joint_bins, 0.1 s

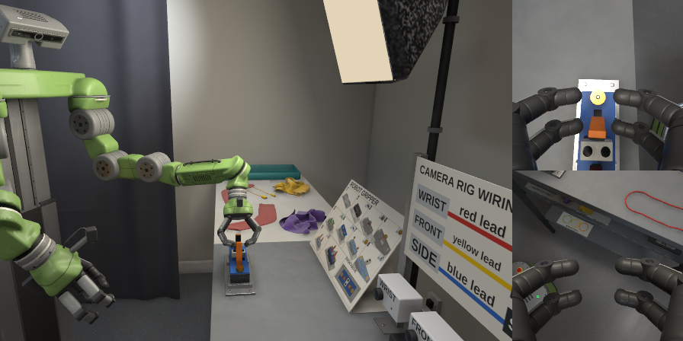R joints 35 -6 93 24 84 -131 64, 545 -347 191, 37 44 -82, 77 -64 0, 34, tips 18 -25 130, 18 25 131, -18 25 131, -18 -25 130. L joints 0 25 55 19 63 -103 55, 689 70 126, 22 -51 -83, -93 -38 -1, 29, tips 18 22 131, 18 -23 131, -18 -23 131, -18 23 131. Torso joints 699. Base. Camera 980 -819 604, -26 93 -25, 96 27 2

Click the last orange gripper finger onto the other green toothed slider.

128 128 128 128 128 128 128 70 128 128 128 128 128 128 128 128 128 128 128 128 130 130 129 126 132 123 128 43 128 128 128 128 129 128 128 129 128 128 127 128 128 128 128 128
